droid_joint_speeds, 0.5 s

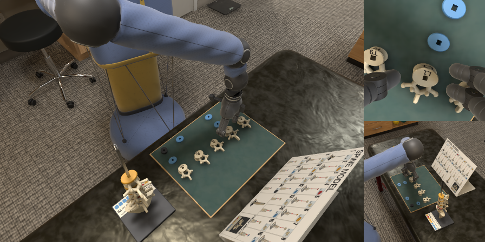R joints 110 -3 -119 103 -56 13 69, 614 209 727, -1 2 -100, -60 80 2, 64, tips 0 -44 170, 15 43 172, -15 42 172. Torso joints 521. Base. Camera 1097 -186 1551, -56 23 -79, 41 91 -3

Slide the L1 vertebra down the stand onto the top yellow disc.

[-0.05, -0.02, -0.04, -0.02, 0.03, -0.04, -0.01, 0.58, 0.000, 0.000, 0.000, 0.000, 0.000, 0.000, 0.000, 0.000, 0.000, -0.001, 0.000, 0.000, 0.000]
